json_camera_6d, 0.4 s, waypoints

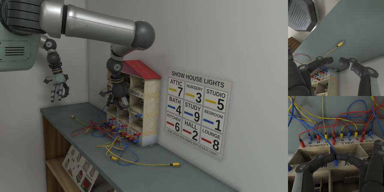R -110 68 1282, 9 89 45, -61 -31 73, 2, tips 0 -12 129, 23 93 137, 0 8 130, -23 87 140. L -469 8 1544, 22 96 19, 17 -23 96, 12, tips 0 16 129, 23 -102 129, 0 -14 131, -23 -103 129. Base. Camera 542, 4 -97 -25
{"right": {"position": [-0.110, 0.068, 1.282], "rotation": [-0.786, 0.342, -0.515, -0.611, -0.306, 0.730], "gripper": 0.002, "thumb": [0.000, -0.012, 0.129], "index": [0.023, 0.093, 0.137], "middle": [0.000, 0.008, 0.130], "ring": [-0.023, 0.087, 0.140]}, "left": {"position": [-0.469, 0.008, 1.544], "rotation": [-0.962, 0.178, 0.208, 0.165, -0.229, 0.959], "gripper": 0.012, "thumb": [0.000, 0.016, 0.129], "index": [0.023, -0.102, 0.129], "middle": [0.000, -0.014, 0.131], "ring": [-0.023, -0.103, 0.129]}, "base": [0.000, 0.000, 0.000]}

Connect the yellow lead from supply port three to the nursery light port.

{"right": {"position": [-0.120, 0.059, 1.272], "rotation": [-0.785, 0.341, -0.517, -0.613, -0.305, 0.729], "gripper": 0.012, "thumb": [0.000, -0.016, 0.129], "index": [0.023, 0.101, 0.131], "middle": [0.000, 0.014, 0.130], "ring": [-0.023, 0.102, 0.129]}, "left": {"position": [-0.469, 0.008, 1.543], "rotation": [-0.962, 0.179, 0.209, 0.165, -0.229, 0.959], "gripper": 0.012, "thumb": [0.000, 0.016, 0.129], "index": [0.023, -0.102, 0.129], "middle": [0.000, -0.013, 0.131], "ring": [-0.023, -0.102, 0.129]}, "base": [0.000, 0.000, 0.000]}
